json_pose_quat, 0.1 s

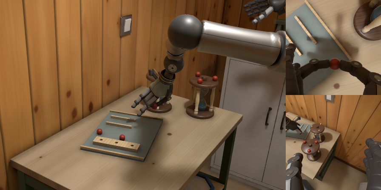R 489 -196 1270, 67 50 -55, 66 -73 15, 126, tips 0 -75 145, 23 74 147, 0 74 147, -23 74 147. L 602 279 925, 39 -2 -92, -19 -98 -6, 15, tips 0 20 129, 23 -82 143, 0 -13 130, -23 -80 144. Base. Camera -293 1260 1558, 64 -65 -40, -70 -71 5
{"right": {"position": [0.489, -0.196, 1.270], "rotation": [0.108, -0.807, -0.350, -0.464], "gripper": 0.126, "thumb": [0.000, -0.075, 0.145], "index": [0.023, 0.074, 0.147], "middle": [0.000, 0.074, 0.147], "ring": [-0.023, 0.074, 0.147]}, "left": {"position": [0.602, 0.279, 0.925], "rotation": [0.011, -0.975, 0.101, -0.199], "gripper": 0.015, "thumb": [0.000, 0.020, 0.129], "index": [0.023, -0.082, 0.143], "middle": [0.000, -0.013, 0.130], "ring": [-0.023, -0.080, 0.144]}, "base": [0.000, 0.000, 0.000]}

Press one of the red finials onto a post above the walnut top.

{"right": {"position": [0.489, -0.196, 1.271]}, "left": {"position": [0.613, 0.266, 0.972], "rotation": [0.012, -0.975, 0.101, -0.197], "gripper": 0.001, "thumb": [0.000, 0.011, 0.124], "index": [0.023, -0.081, 0.144], "middle": [0.000, 0.001, 0.123], "ring": [-0.023, -0.079, 0.145]}}
